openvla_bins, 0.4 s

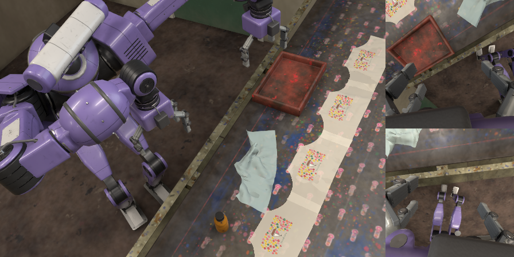R -86 30 1048, 17 60 78, -78 57 -27, 128. L 228 -244 1204, 17 60 78, -78 57 -27, 128. Camera 1086, -17 -60 -78

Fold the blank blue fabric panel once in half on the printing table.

128 128 128 128 128 128 255 128 136 132 126 124 128 255
